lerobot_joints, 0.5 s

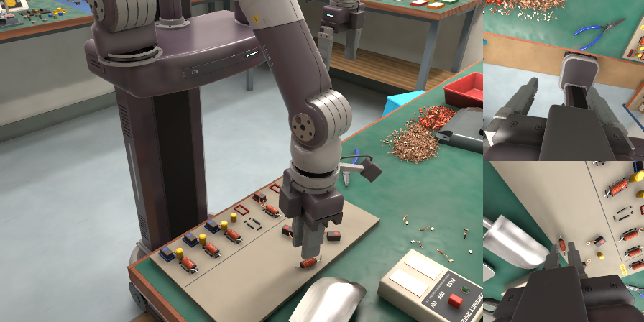R joints 0 52 19 72 0 37 111, 537 -189 57, 0 0 -100, -93 36 0, 19. L joints 7 0 19 136 0 25 -7, 289 216 202, -1 0 -100, 0 -100 0, 94. Torso joints 688. Base. Camera 819 -596 526, -61 58 -54, 69 72 -1
{"right_j1.pos": 0.0, "right_j2.pos": 51.7, "right_j3.pos": 19.5, "right_j4.pos": 72.0, "right_j5.pos": -0.2, "right_j6.pos": 36.8, "right_j7.pos": 111.1, "right_grip.pos": 20, "left_j1.pos": 6.8, "left_j2.pos": 0.1, "left_j3.pos": 19.2, "left_j4.pos": 136.1, "left_j5.pos": 0.3, "left_j6.pos": 24.8, "left_j7.pos": -7.0, "left_grip.pos": 100, "t1.pos": 687.5, "forward.pos": 0.0, "left.pos": 0.0, "turn_left.pos": 0.0}

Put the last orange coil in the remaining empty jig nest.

{"right_j1.pos": -0.4, "right_j2.pos": 52.9, "right_j3.pos": 19.0, "right_j4.pos": 70.7, "right_j5.pos": 0.3, "right_j6.pos": 37.2, "right_j7.pos": 109.4, "right_grip.pos": 20, "left_j1.pos": 6.8, "left_j2.pos": 0.1, "left_j3.pos": 19.3, "left_j4.pos": 136.1, "left_j5.pos": 0.3, "left_j6.pos": 24.8, "left_j7.pos": -7.1, "left_grip.pos": 100, "t1.pos": 687.5, "forward.pos": 0.2, "left.pos": 0.0, "turn_left.pos": 0.0}
